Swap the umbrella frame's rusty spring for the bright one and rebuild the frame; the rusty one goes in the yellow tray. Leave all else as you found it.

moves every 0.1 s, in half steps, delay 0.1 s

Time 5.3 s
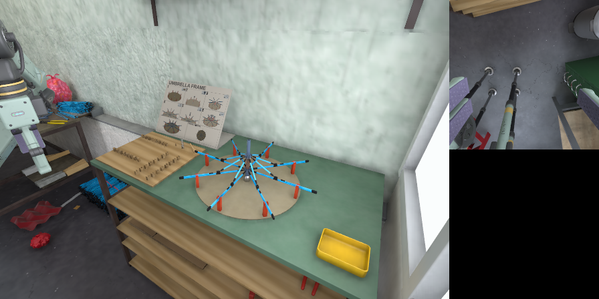C530 R396568358500600500570500429120e351551423

hold
R500496500
R500484500e500484500
R500468500e500466500
R500452500e500454500
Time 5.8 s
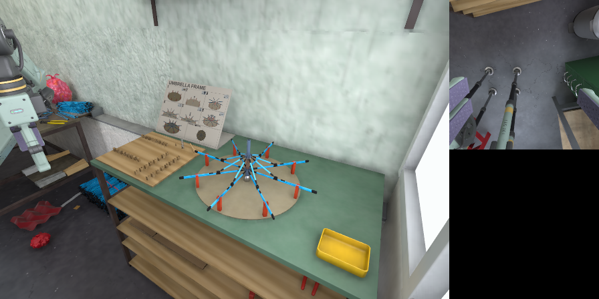C530 R396565358500600500570500429120e351549423

R500444500e501452496
R500448500e501452498
R500454500e500454500
R500456500e499454502
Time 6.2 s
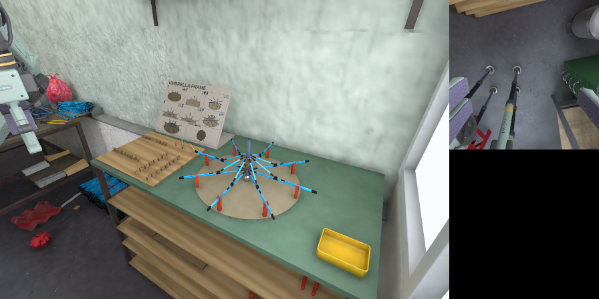C530 R396555358500600500570500429120e351540422

R500452500e500452500
R500456500e500454500
R500464500e499458504
R500480500e499472504
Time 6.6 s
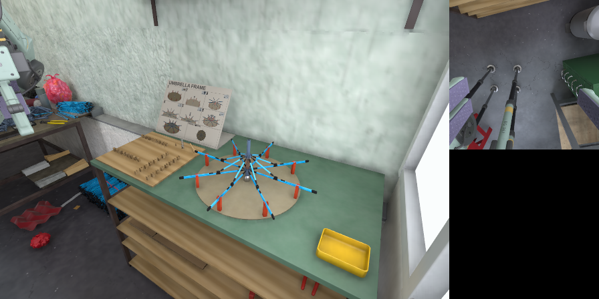C530 R396545358500600500570500429120e351528422

hold
hold
hold
hold
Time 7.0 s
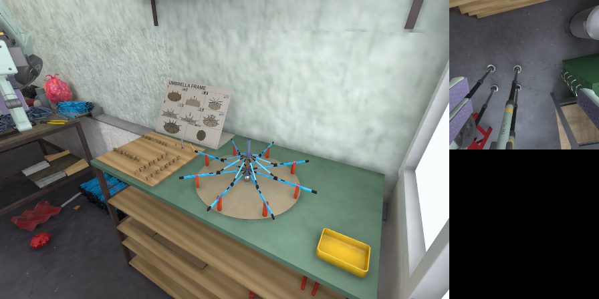C530 R396544358500600500570500429120e351526423

hold
B501499500
B503496502
B507491504
B511486505
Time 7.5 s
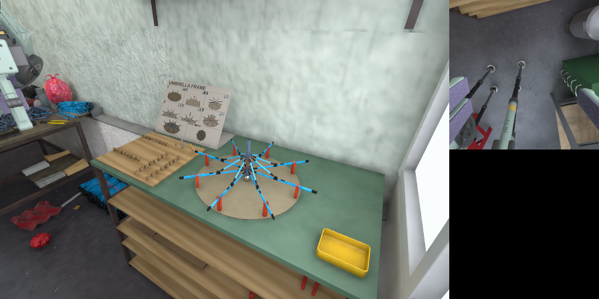C530 R397544358500600500570500429120e352526423

B515480507
B519476508
B522472510
B526469512
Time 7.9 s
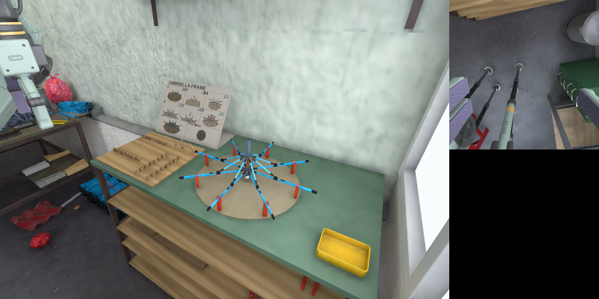C530 R408544359500600500572500431120e362526423

B528465514
B531462514
B532459515
B535457516
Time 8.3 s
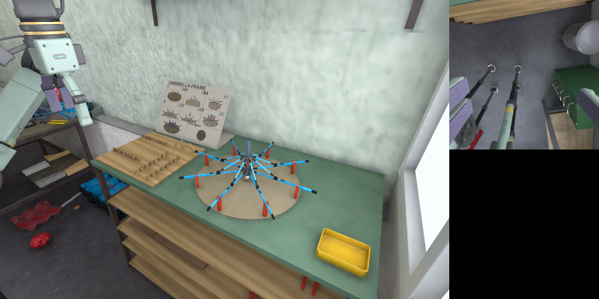C530 R426543362500600500575500434120e377526424

B535456517
B536456516
B536456517
B537454517
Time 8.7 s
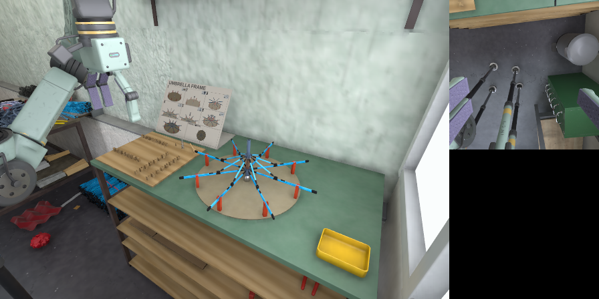C530 R445543366500600500577500437120e390526426

B535456517
B534457516
B533459515
B531461514
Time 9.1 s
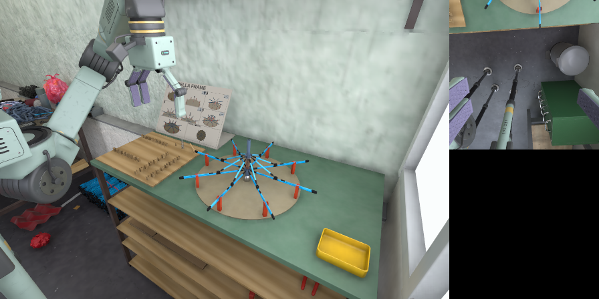C530 R465544372500600500580500440120e409526428

B529464513
B526467513
B523471511
B520475509
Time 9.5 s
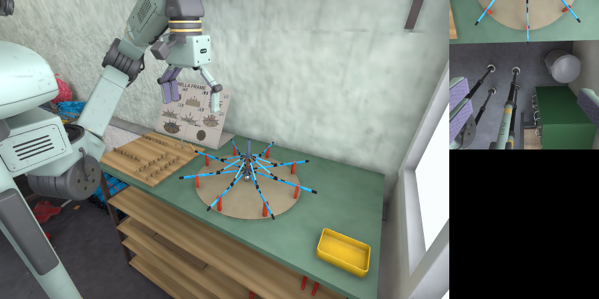C530 R484544377500600500583500444120e426526432

B517479507
B512485506
B508489505
B504494502
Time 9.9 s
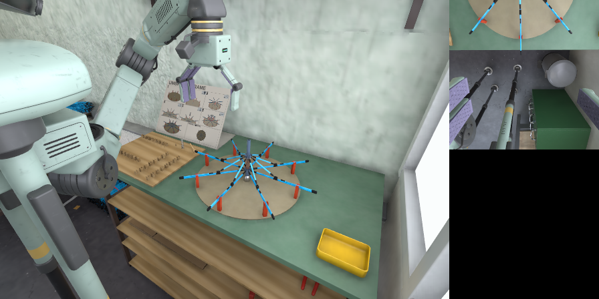C530 R491544380499600500584500445120e432526433

hold
hold
hold
hold
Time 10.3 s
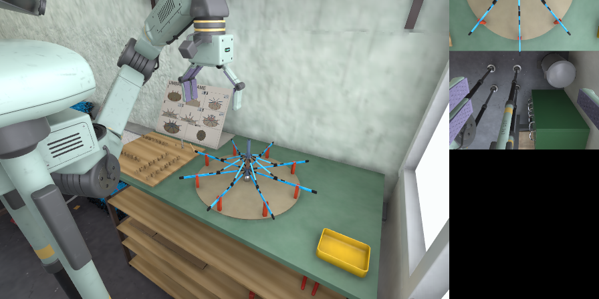C530 R492544380500600500584500445120e434526433

hold
E501502
E506519
E515547
E524574
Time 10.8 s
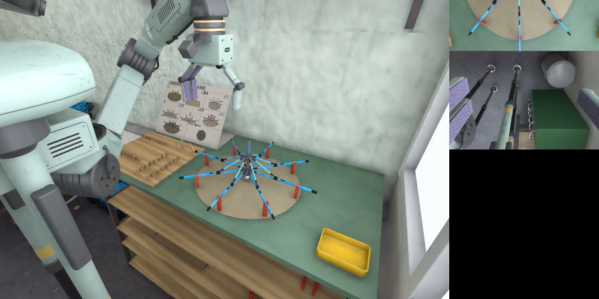C530 R492544380500600500584500445120e434526433

E528585
E524572
hold
hold
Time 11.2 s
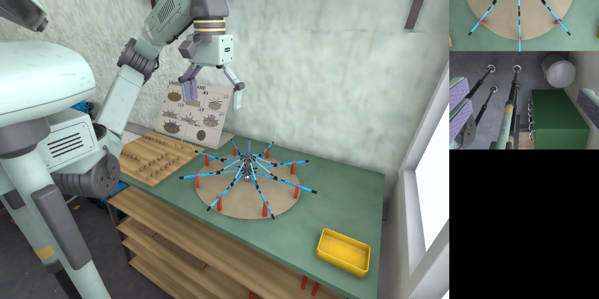C530 R492544380500600500584500445120e434526433

hold
hold
hold
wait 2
R505502507501500498500
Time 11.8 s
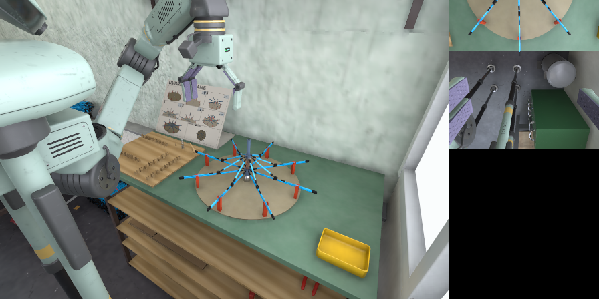C530 R492544380500600500584500445120e434526433

R510506519503500497460
R518526537507500495460
R525550551510500495460
R533576566512500492460e485538529
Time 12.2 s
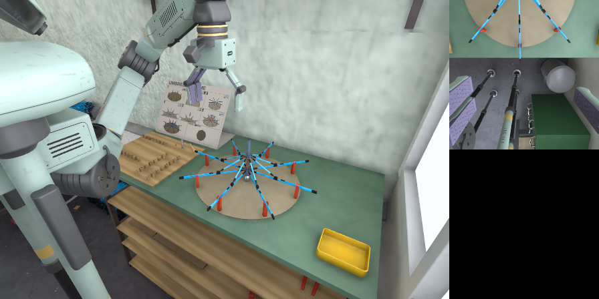C530 R494547385502600503584500445110e433528435

R538592575514500491460
R541598581515500489460
R542602579518500489460
R539608577516500490460
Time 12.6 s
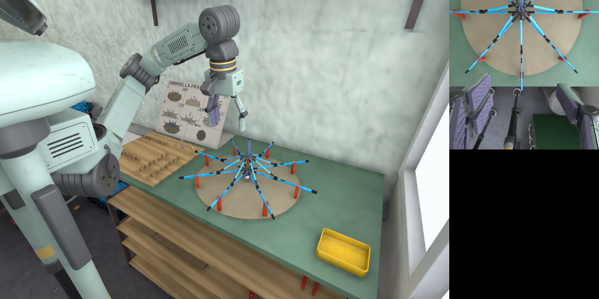C530 R503569403509599514584500445069e430541444

R534612567514500491460
R528614556511500491460
R523614544509500492463
R515600529
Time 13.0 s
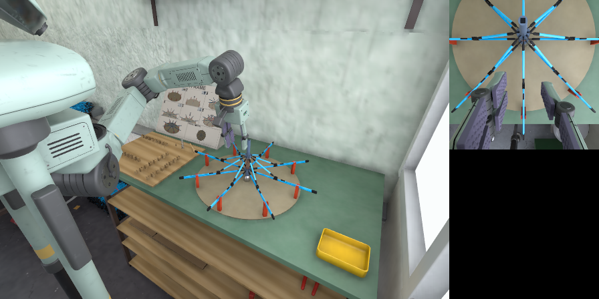C530 R509592414514597522584500445033e427552449

R508582515503500497500
R503556505
R500534500
R500514500
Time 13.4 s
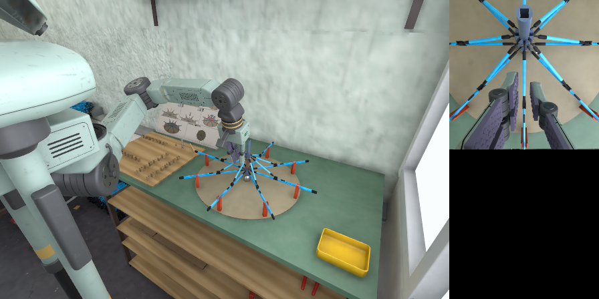C530 R511605416515596523584500445014e426558451

hold
R500500500
hold
R500502500
R502518504
R505536507500502500500
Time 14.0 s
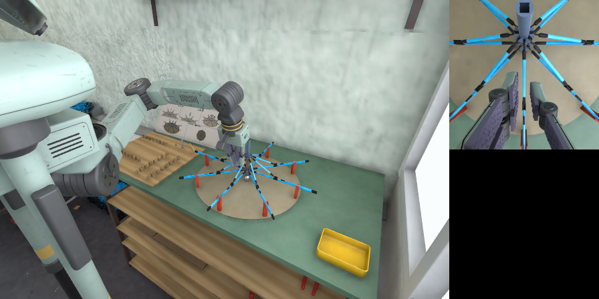C530 R510606416515596523584500445014e426558451

R506544508
R505540507
R503530505
R503522503501500498486
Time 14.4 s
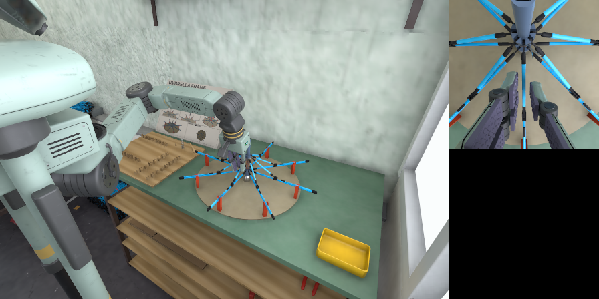C530 R512614418515596523583500445014e426563452

hold
R500504500500500500500
hold
hold
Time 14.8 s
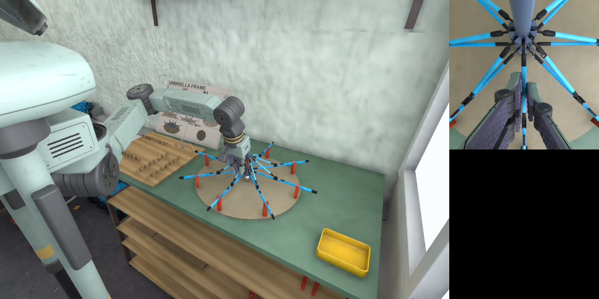C530 R512616418516596523583500445004e426563452

hold
R500498500
R500488500
R497476497
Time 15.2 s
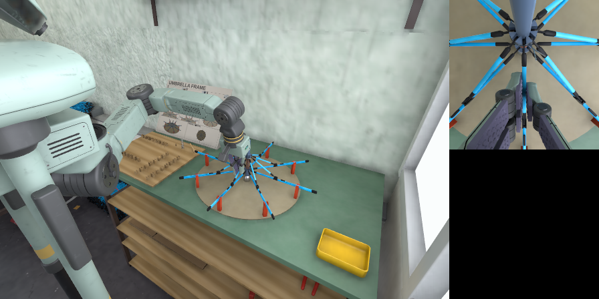C530 R512616418515596523583500445003e426563452

R489460485
R481452473500498500500
R467458471499494502500
R452476479495486503500
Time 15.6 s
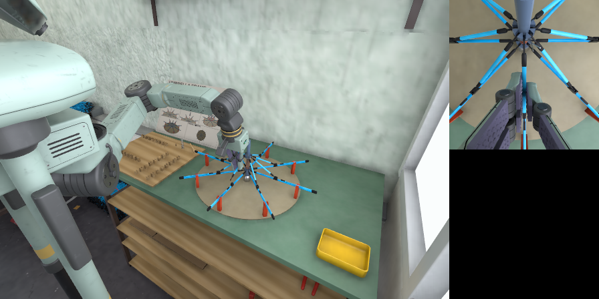C530 R509608415516596523584500446003e425558451

R432494496492474503500
R414506513489462506500
R401512523486454507500e406496498
R397516527485450505500e389486488
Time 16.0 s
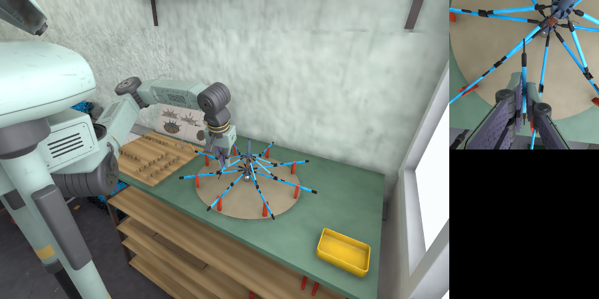C530 R494607415509598520593499464003e411558451

R394518530483448504500e380496480
R394520530483448504500
R394520530482450503500
R396518531483450501500
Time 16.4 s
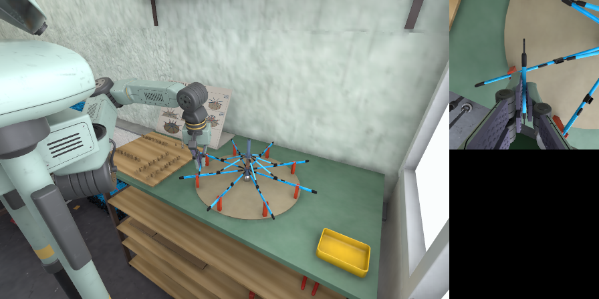C530 R472610420501599510600499500003e385560446

R394518530483448498500
R394518530484448497500
R397518530485450495500
R394520530485448495500
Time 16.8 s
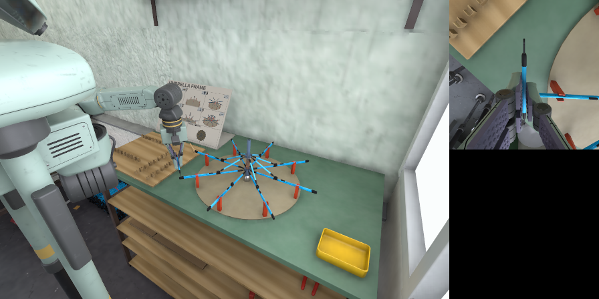C530 R454614426501600500595499531003e364567437

R394520530487448494500
R396520531487448494500
R406518529488454492500
R413520527491458492500
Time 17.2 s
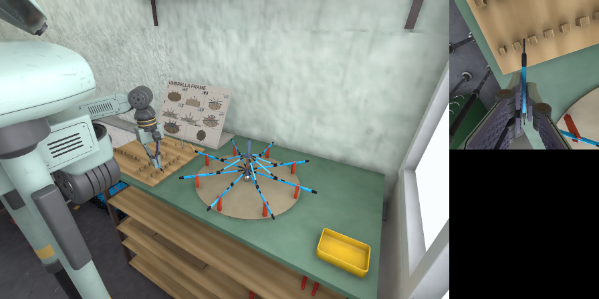C530 R429618433509599490574500567003e338580411

R428524522495464493500
R443526517495472496500
R470524511497484497500
R488520505
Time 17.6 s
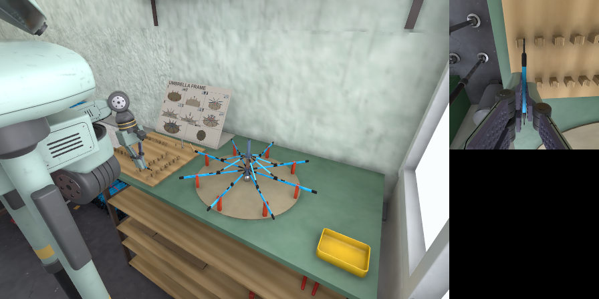C530 R415623437517598489556500583003e331587397

R497512500
hold
hold
hold
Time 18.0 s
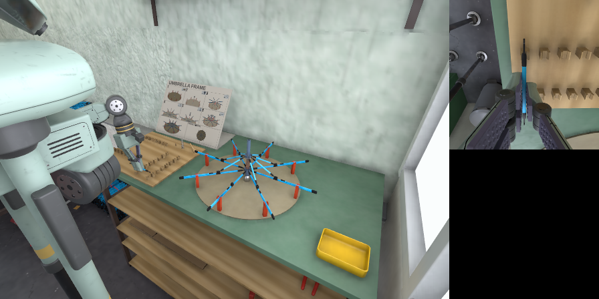C530 R415625437517598489556500583003e331588396

R502514501500498500500
R504528501
R504534501500498500500
R502530501
R500522500
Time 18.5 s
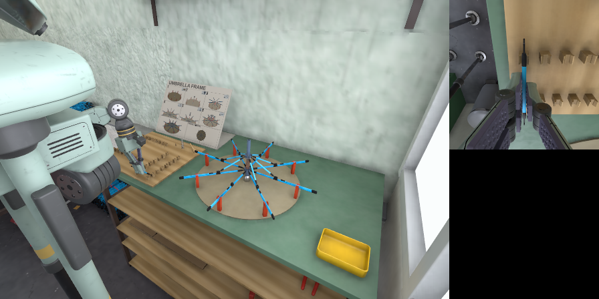C530 R415630437517598489554500584003e331591396

R500516500
hold
R500504500500500500510
R500504500500502500508
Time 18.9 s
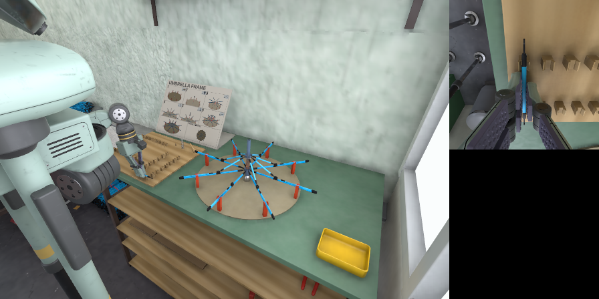C530 R415633437517598489555500584003e331592395

hold
R500502500500500500500
R500500500
R500490500
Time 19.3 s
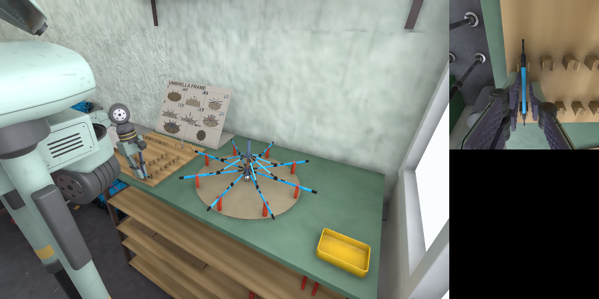C530 R415633437517598489555500583013e331592395

R503476500
R514456499500496500500
R531444495498492499500
R562444493498484499500
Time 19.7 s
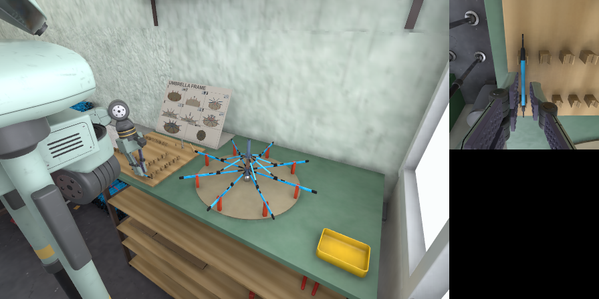C530 R417627437517598490553500585014e332587399

R593454491498476499500
R620462487498470496500
R627470485498468496500
R629474485498466496500
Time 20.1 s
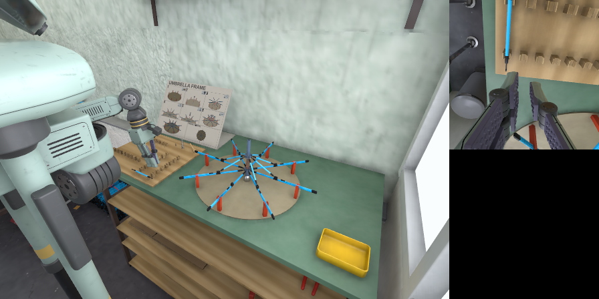C530 R434618436519598491540500591014e339579412

R634474486500466494500
R634476486500466494500
R634476486500466494500
R632476485500466494500
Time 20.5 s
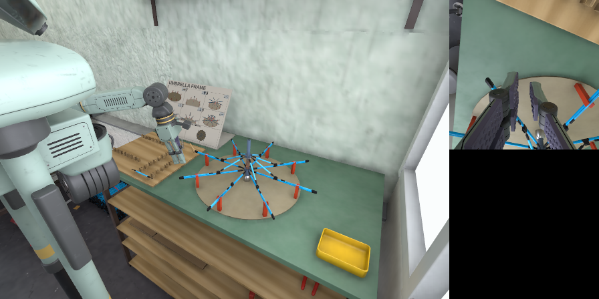C530 R464612432523597496515500599014e363562435

R629476485500466494500
R624480486500468494500
R617484488501470496500e616466537
R597492492501474496500e602496533
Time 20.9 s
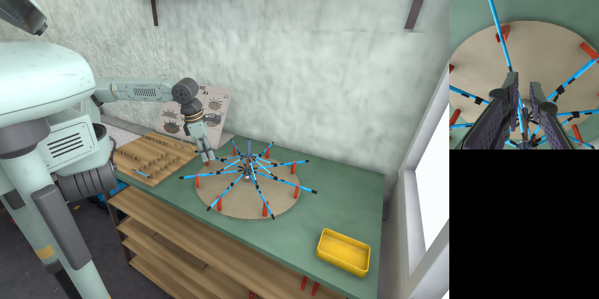C530 R489608429525597502492500600014e388551445

R577500493501480496500e580504524
R547510498501488496500
R524514500
R507512501501496498500
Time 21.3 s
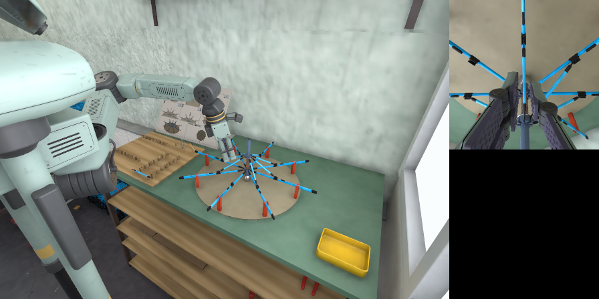C530 R503608428526596506480500598014e400552448

hold
R500500500
hold
R500502500
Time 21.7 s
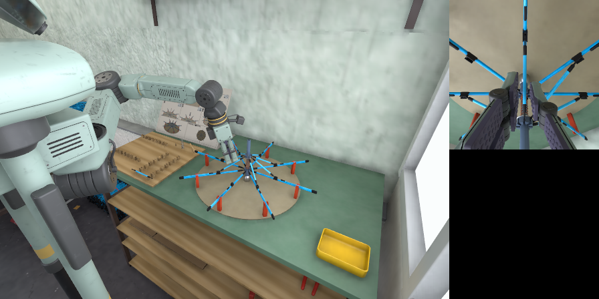C530 R504609428527596506478500598014e400552448

R503512500
R506524502
R506528502
R504526501
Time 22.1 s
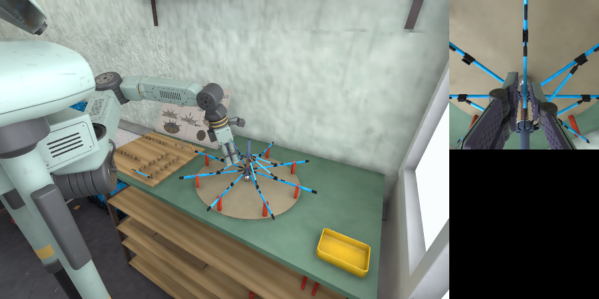C530 R505613428526596506479500598014e401553449

R503518500
R503512500
R502506501
hold
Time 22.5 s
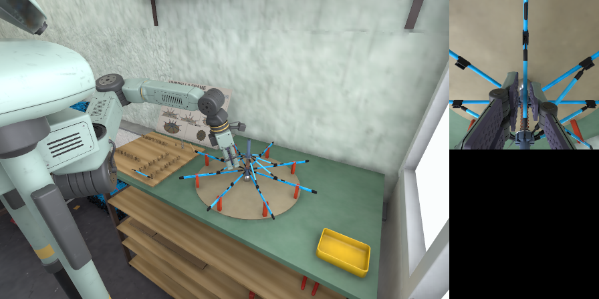C530 R505616428527596506479500598014e402554449

R500500500
R500500500500502500486
hold
hold
hold
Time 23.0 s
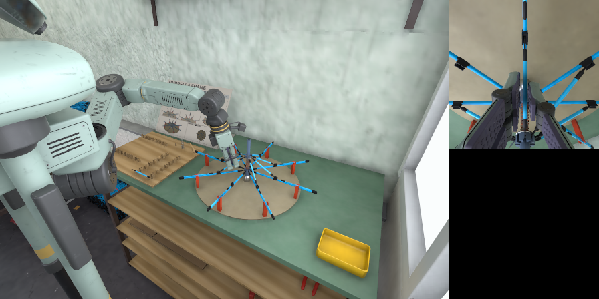C530 R505616428527596506479500598006e402555449

hold
hold
hold
hold
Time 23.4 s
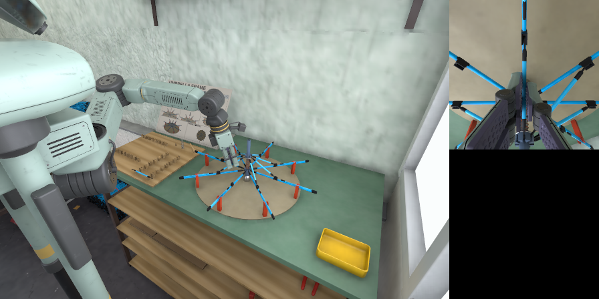C530 R505616428527596506479500598003e402555449

R498494499500500500500
R498484499
R491470498
R476454495
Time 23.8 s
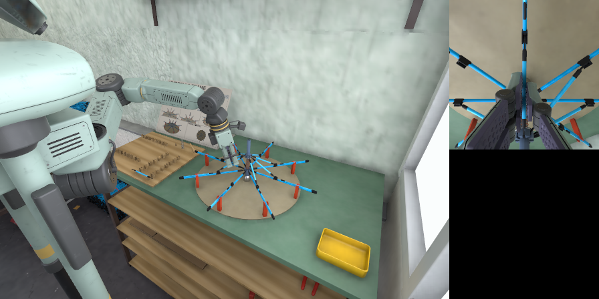C530 R505613428527596506479500598003e401553449

R457454494499502502500
R439468497499506504500
R421490503498514509500
R403506511498522514500
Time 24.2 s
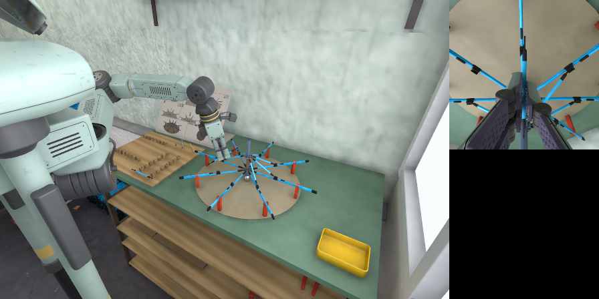C530 R495606427526597505482499598003e394551447

R392518517497530519500
R387526521499532523500
R384530524500534524500
R384530524500534524500
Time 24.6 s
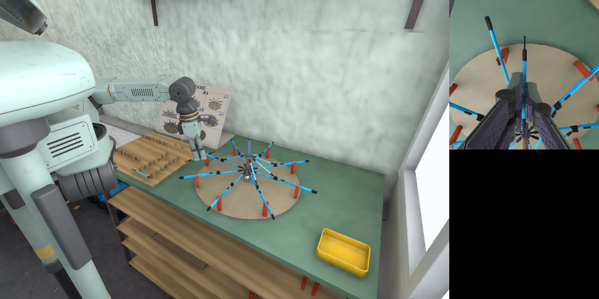C530 R473610431514599500503499600003e377557442

R384530524502534523500
R385530522504532522500
R387528524506532524500
R387528524507534522500
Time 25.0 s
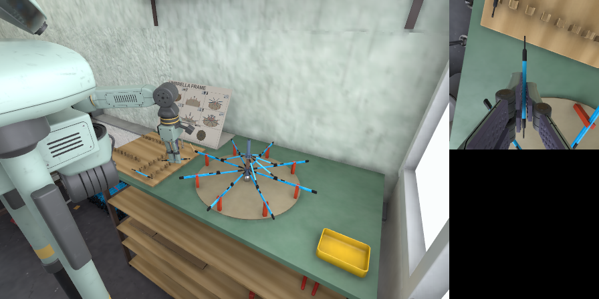C530 R447616436497600501529499596003e358562431

R388530525507534522500e435502438
R399530521507530519500e444480433
R415530519507524517500e452486440
R433530513506520511500
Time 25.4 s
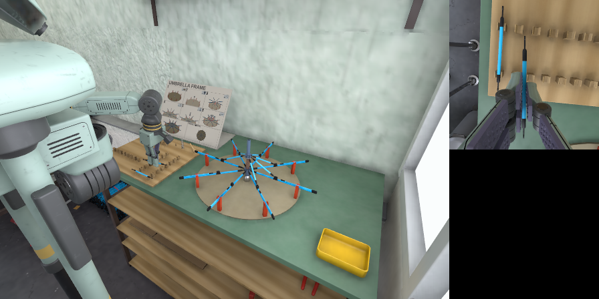C530 R426622441486599508549500587003e346561418

R452528509503514508500
R476524506503506505500
R493518502
hold
